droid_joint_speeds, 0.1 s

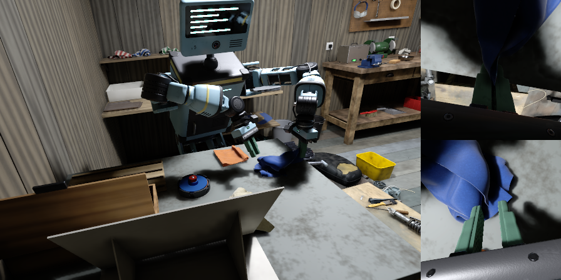R joints 139 18 -113 110 -108 56 74, 523 0 76, 44 22 -87, 44 -90 0, 20. L joints 131 29 -109 80 -78 78 -53, 596 178 55, 0 0 -100, -98 19 0, 2. Torso joints 360. Base. Camera 1285 -496 558, -84 34 -42, 40 91 -7

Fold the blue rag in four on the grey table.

[-0.03, -0.17, -0.07, -0.32, 0.48, 0.02, -0.39, 0.82, -0.02, 0.00, 0.00, -0.01, 0.00, -0.01, 0.00, 1.00, 0.006, 0.000, 0.000, 0.00]
